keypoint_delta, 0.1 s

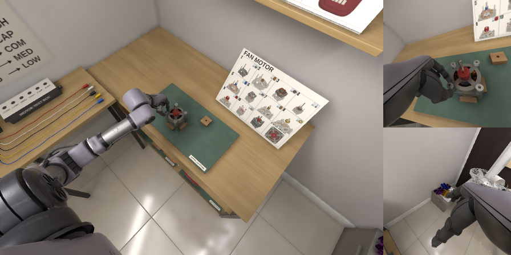R 430 587 -134, 12 94 32, 94 0 -35, 96, tips 15 -12 123, 26 105 124, 5 106 125, -16 106 122, -40 102 103. L -129 730 455, 17 98 -12, -27 -7 -96, 6, tips 14 -32 124, 22 -62 125, 5 -44 64, -12 -41 57, -27 -39 52. Base. Head 43 63. Camera 833, 0 89 45, 100 0 0

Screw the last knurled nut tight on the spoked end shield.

R500500501 L495500487523500518496500528t501502500i500499500m500500503r500500503l500501502 B500500500
